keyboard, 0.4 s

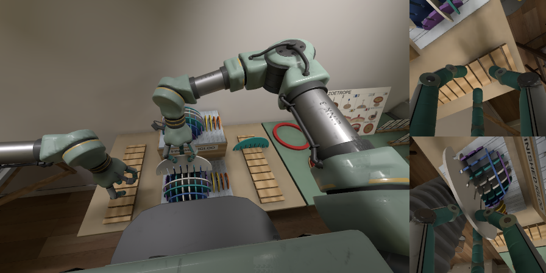R -84 435 280, 2 99 -15, 80 8 60, 26, tips 0 -29 146, 3 2 144, -26 15 147. L -303 512 203, 1 100 0, 11 0 -99, 40, tips 0 28 147, 24 -14 147, -24 -14 147. Base. Camera 684, 0 75 66, 100 0 0

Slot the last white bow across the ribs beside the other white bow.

R> a2 f9 s2 i5 q1 x4
